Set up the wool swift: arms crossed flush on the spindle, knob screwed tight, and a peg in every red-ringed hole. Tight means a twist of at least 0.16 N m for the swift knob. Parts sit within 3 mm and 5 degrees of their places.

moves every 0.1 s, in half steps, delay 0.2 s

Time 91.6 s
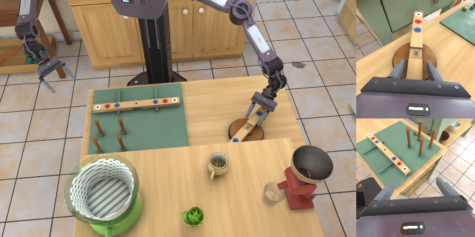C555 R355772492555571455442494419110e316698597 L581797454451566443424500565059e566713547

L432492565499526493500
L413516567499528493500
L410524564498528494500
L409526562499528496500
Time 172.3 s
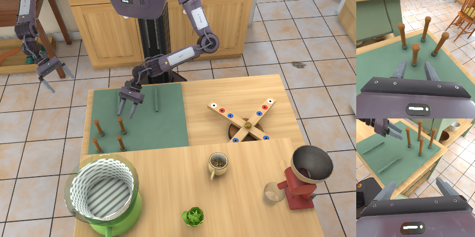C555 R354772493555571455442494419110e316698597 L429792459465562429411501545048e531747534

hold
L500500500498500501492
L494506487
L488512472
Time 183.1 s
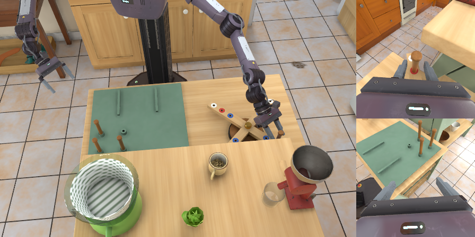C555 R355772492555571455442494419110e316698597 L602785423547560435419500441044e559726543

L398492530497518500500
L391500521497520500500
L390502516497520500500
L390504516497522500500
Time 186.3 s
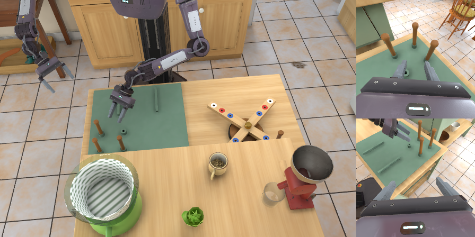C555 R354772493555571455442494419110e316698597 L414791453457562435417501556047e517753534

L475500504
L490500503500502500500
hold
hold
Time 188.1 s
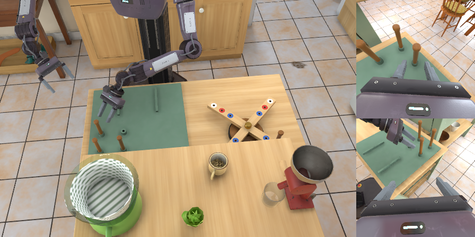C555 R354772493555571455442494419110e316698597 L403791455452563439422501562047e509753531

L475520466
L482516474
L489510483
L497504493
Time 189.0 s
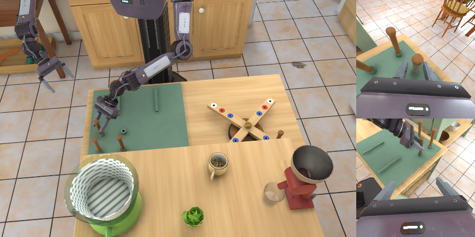C555 R354772493555571455442494419110e316698597 L396797445452563440422500562040e498750527

hold
hold
hold
hold
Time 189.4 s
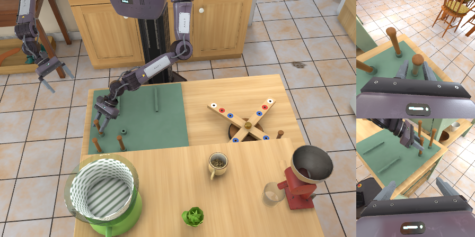C555 R354772493555571455442494419110e316698597 L396797445452564440422500562031e498750527

hold
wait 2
L504482502
L504462502
L503442500e500496497
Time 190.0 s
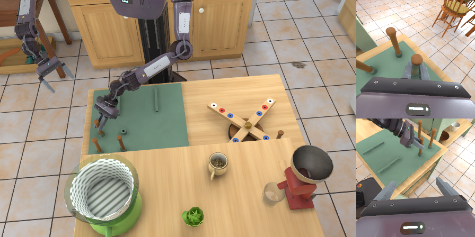C555 R354772493555571455442494419110e316698597 L396797445452564440422500562016e498750527

L508434501
L536440507500492500500
L572452507500484500500
L596472508500478500500
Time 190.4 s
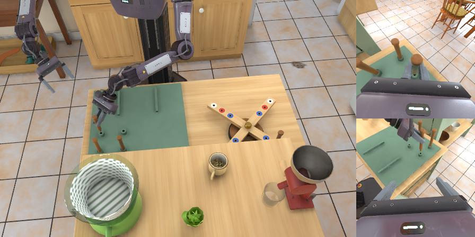C555 R354772493555571455442494419110e316698597 L397786445452564440422500562016e500749527

L608490511500476500500e568514530
L611498511500474500500
L612500513500474500500
L614500511500474500500
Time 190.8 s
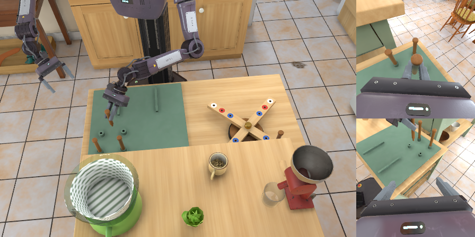C555 R355772493555571455442494419110e316698597 L416779447462564433413500550016e514751531

L613500510500474500500
L611500511500474500500e560492537
L612500513500474500500e557492539
L612500513500474500500
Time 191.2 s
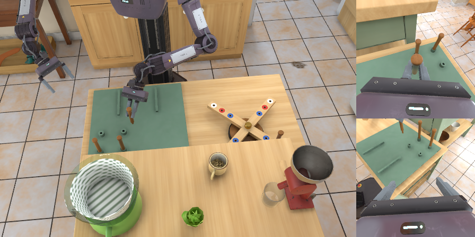C555 R354772493555571455442494419110e316698597 L441779449475564427405500532016e530750538

L612498513500474500500
L612498513500474500500
L612500513500474500500
L612500513500474500500e542478540
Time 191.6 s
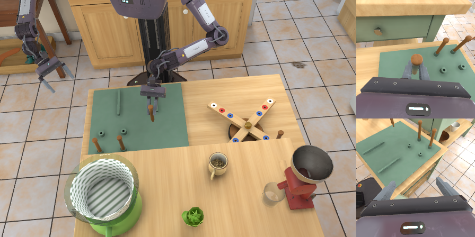C555 R354772493555571455442494419110e316698597 L465779452490564423401499513016e544747547

L612500513502474499500e537480543
L612498515502474499500e534476542
L612498515500472500500e532474541
L612500515500474500500e527478540
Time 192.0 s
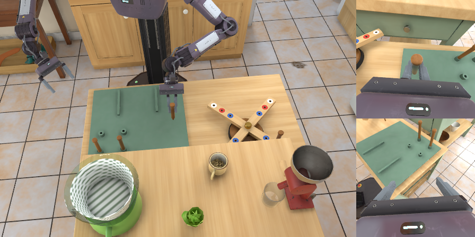C555 R355772493555571455442494419110e316698597 L490780454505564423400500493016e555741557

L611498514499474498500e524480540
L612498515499474498500e517484540
L612498515502474499500e511490540
L612498515502474499500e506496539
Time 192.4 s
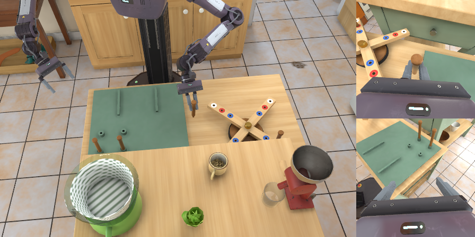C555 R355772493555571455442494419110e316698597 L515779457520564426404499473016e562735567

L611498517500474500500
L611500517500474500500
L611498517500474500500
L611498517500474500500
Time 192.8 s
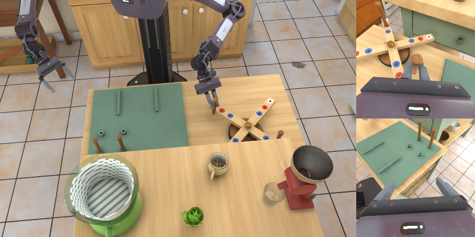C555 R355772493555571455442494419110e316698597 L539779461534564431411500455016e564733577

L608498516502474499500e491514517
L602498516500474497500e490514510
L592498516499478498500e495506507
L574498513500482500500
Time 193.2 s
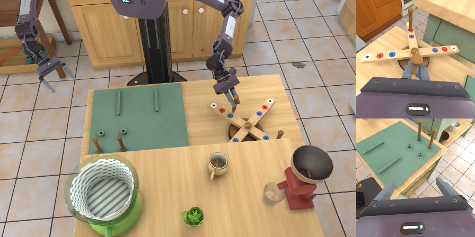C555 R355772493555571455442494419110e316698597 L564779464547565440421500438016e563735583

L556496509500486500500
L545496508500488500500
L536498510500492500500
L521498507
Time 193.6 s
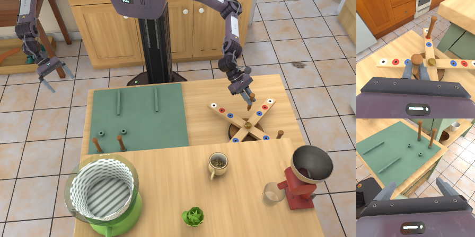C555 R355772493555571455442494419110e316698597 L581779466555564447431500428016e562737584

L505498503500498500500
hold
L498498501
hold
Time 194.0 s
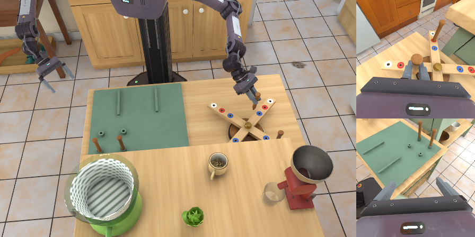C555 R355772493555571455442494419110e316698597 L586779467557565450434500425016e561737584

hold
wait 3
L497498502
hold
hold
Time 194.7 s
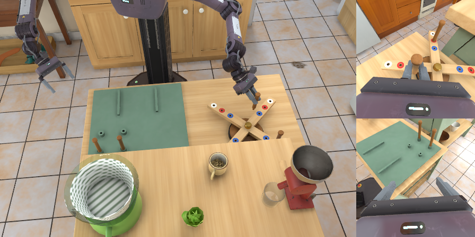C555 R355772493555571455442494419110e316698597 L586779467557565450434500425016e561737584

hold
L513500507
L531500513
L545500518499500498500
L553500522
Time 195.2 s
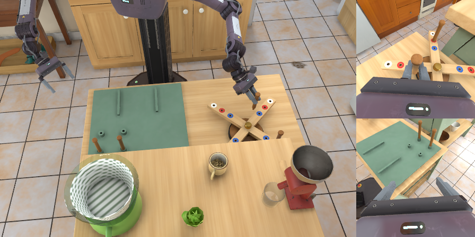C555 R355772493555571455442494419110e316698597 L587779468558565450434500425016e561737585

L549498520
L539500517
L526506513
L513512507
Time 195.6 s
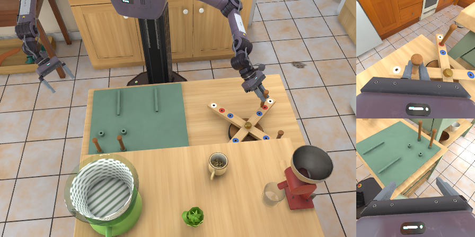C555 R355772493555571455442494419110e316698597 L597780471558564449434500425016e562735588

L505514503
L501516502
L498516501
L500516503
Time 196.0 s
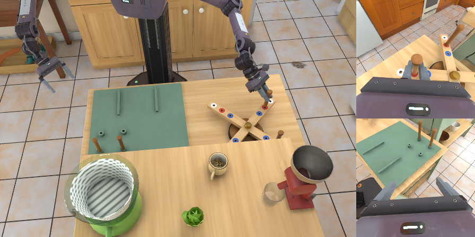C555 R355772493555571455442494419110e316698597 L601782473558564450434500425016e563734589

hold
L498504501
hold
hold
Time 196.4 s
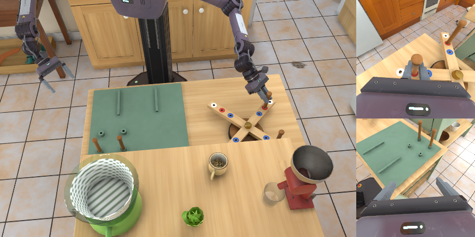C555 R355772493555571455442494419110e316698597 L601785473558564449434501425016e563733589

L498510501
L498518501
L500524503
L500524503
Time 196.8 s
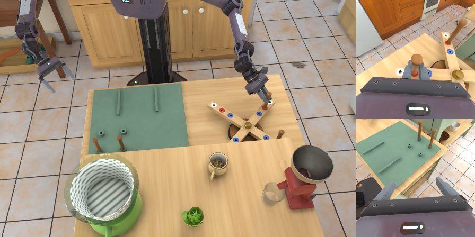C555 R355772493555571455442494419110e316698597 L601786473559563450434501425016e563733589

L500524503
L498524501
L501516502
L501504502
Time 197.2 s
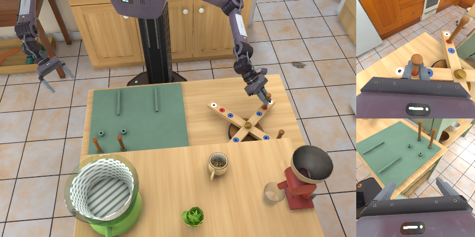C555 R354772493555571455442493419110e316698597 L601788473559563449434500425016e564733588

L500498503501500502500
L500494503498500501528
L498492501
hold
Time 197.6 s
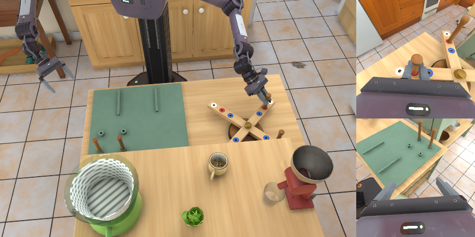C555 R355772492555571455442494419110e316698597 L601788473559563450434501425016e564733589

L498496501500500500500
hold
hold
hold
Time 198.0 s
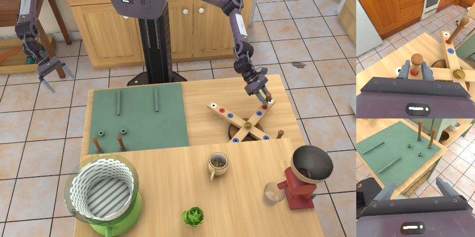C555 R355772493555571455442494419110e316698597 L601787473558563449434501425038e564733589

hold
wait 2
L487490513e493506511
L473482524500500500503e490506526
L452474533500502500500e490502536
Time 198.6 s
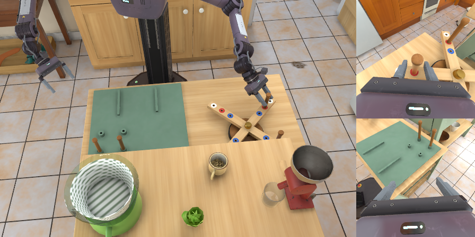C555 R355772493555571455442494419110e316698597 L601787473558563449434500425044e563733589

L433472531500506500500e492498537
L415482512500514500500e499494521
L402494489500520500500e507490499
L396502473500524500500e513488482
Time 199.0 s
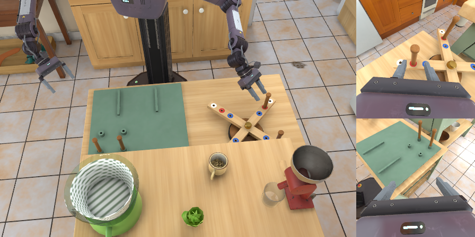C555 R355772493555571455442494419110e316698597 L591782479557563448432500426047e561733596

L397506467498526501500e518484471
L397506467498526501500e517488463
L395506468500526500500e515490455
L397506470499526498500e513490449
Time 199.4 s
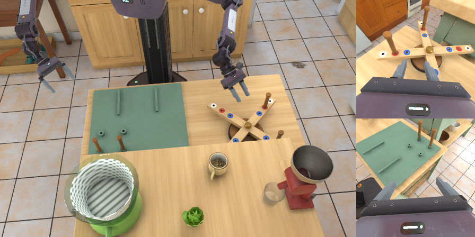C555 R355772493555571455442494419110e316698597 L568782474547563439421500439047e564730594

L398504469497526500500e512490444
L398506469498526501500e507498441
L397506470500526500500e498508440
L397504470500526500500
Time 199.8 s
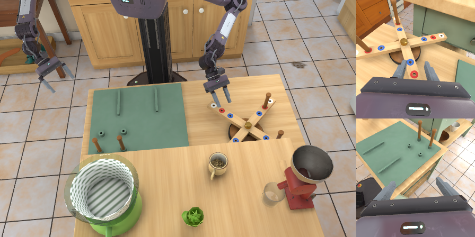C555 R355772493555571455442494419110e316698597 L545784466535562430410500456047e567728583

L397504470498526501500
L397506470498526501500
L394506470500526503500
L394506470500526503500e457552462
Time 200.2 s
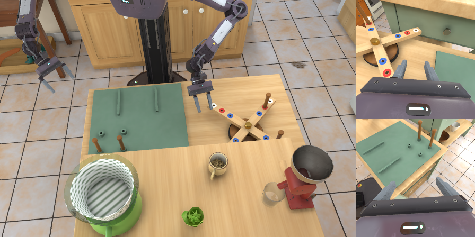C555 R355772493555571455442494419110e316698597 L522785459521562424403500474047e566730570

L395506471500528500500e453550463
L396506473500528500500e452544462
L396506473498526501500e449540459
L395506471498526501500e446536458
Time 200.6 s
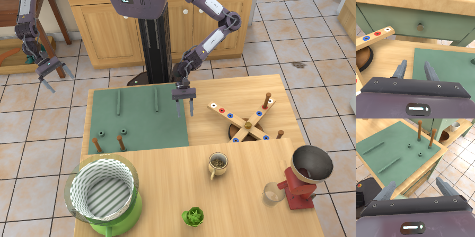C555 R355772493555571455442494419110e316698597 L496787451503562422400500496047e554742559

L398504471498526501500e444532458
L396504473498526501500e442528457
L398506474500526500500e438524455
L398506474500526500500e437520456
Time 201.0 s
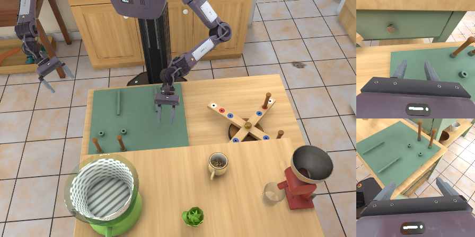C555 R355772493555571455442494419110e316698597 L472789444487562422401500516047e542750550

L399504473498526501500e435514457
L406504475498524501500
L414504479500522500500
L432502482500518500500
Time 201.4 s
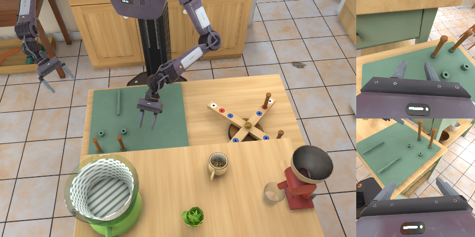C555 R354772493555571455442494419110e316698597 L452790439474561425406500533047e532752542

L449500487500512503500
L463502492500510503500
L469500494500508500500
L485500497500506500500
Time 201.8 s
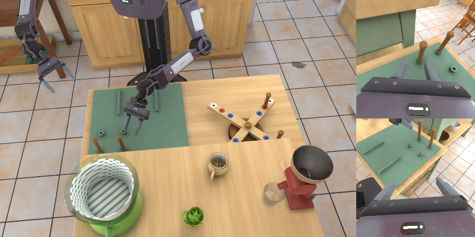C555 R354772493555571455442494419110e316698597 L436791434464561429411500545047e521752535

L497498500
hold
hold
hold
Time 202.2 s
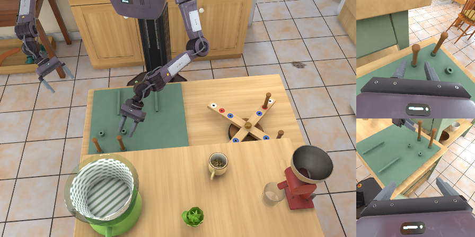C555 R354772493555571455442494419110e316698597 L431791433461561431413500549047e518752533

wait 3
L504498502
hold
L503498500
hold
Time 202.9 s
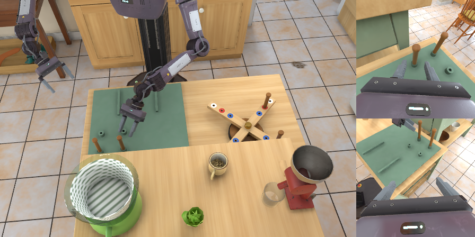C555 R354772493555571455442494419110e316698597 L431791433461561431413500549047e519752533

hold
L494506487500500500493
L488514472
L481520464500498500500
L480520462
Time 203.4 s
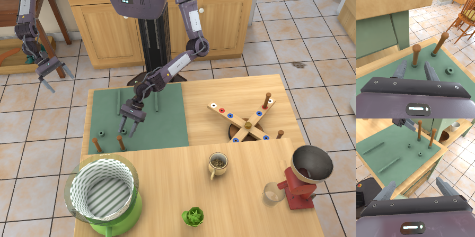C555 R355772493555571455442494419110e316698597 L431792432461561431413500549047e517752532

L483514470
L491510479
hold
L502498499
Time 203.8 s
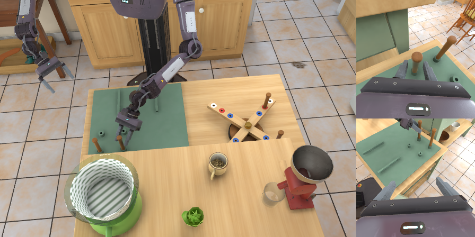C555 R354772493555571455442494419110e316698597 L426796424462561431413500549040e509749528

hold
L501498502500500500460
hold
hold
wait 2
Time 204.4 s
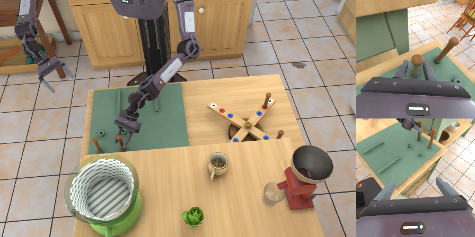C555 R354772493555571455442494419110e316698597 L426797422462561431413500549040e507749527

hold
hold
hold
hold
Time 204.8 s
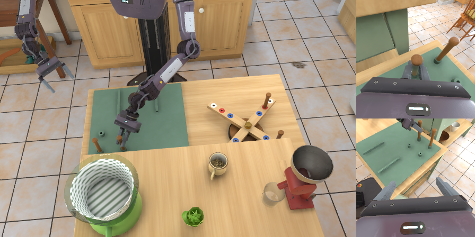C555 R354772493555571455442494419110e316698597 L426797422462561431413500549016e507749527

hold
L504480502e496502501
L504460502
L504442502
L510432500500498500500
L542438498500490500500
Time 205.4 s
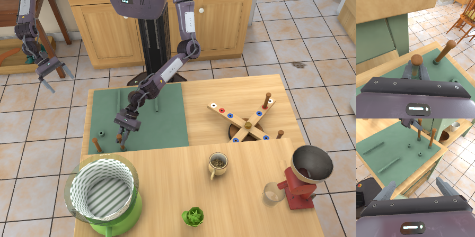C555 R354772493555571455442494419110e316698597 L426792422462561431413500548016e509749527

L577454497500482500500
L604476496500476500500e547506521
L613490494500474500500e548506525
L616498494500474500500e547504524
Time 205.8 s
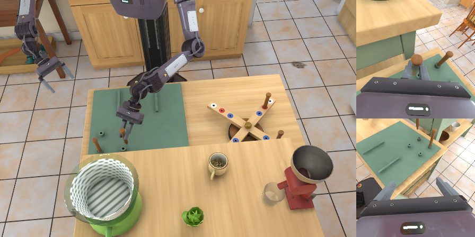C555 R354772493555571455442494419110e316698597 L435781422467561428409500542016e515748527

L617498493500472500500
L616498494500472500500
L616496494500472500500
L617496496500472500500e535496521
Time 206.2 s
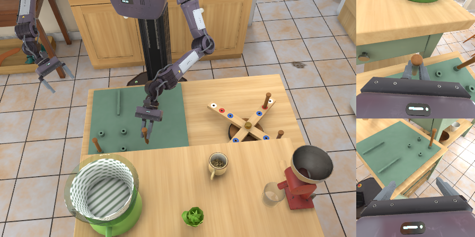C555 R355772493555571455442494419110e316698597 L460779420482561423403500523016e526749533

L616498497500474500500e530496522
L616500497500474500500e529494518
L617498496500472500500e527492514
L617498496500472500500
